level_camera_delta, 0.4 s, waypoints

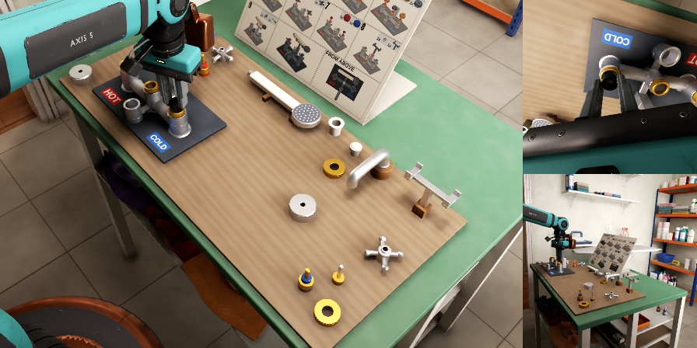R -162 682 740, 0 100 0, -93 0 38, 23. Camera 790, 1 78 63, 100 -1 0

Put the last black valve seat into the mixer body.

R500508501500500500491
